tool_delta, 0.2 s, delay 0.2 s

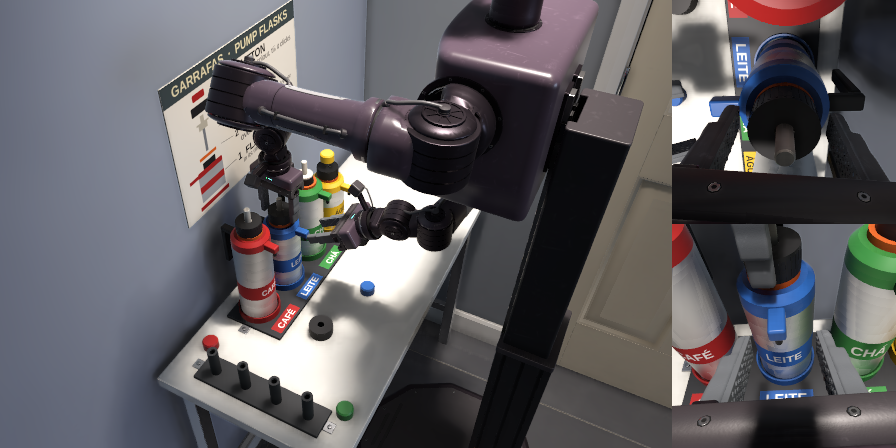R -38 914 992, -79 49 38, 44 0 90, 50. L -128 886 1026, 0 100 0, -84 0 54, 69. Base. Camera 1111, 0 67 74, 100 0 0

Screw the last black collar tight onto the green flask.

R499571464510500494500 L499500501500500413500 B500500500
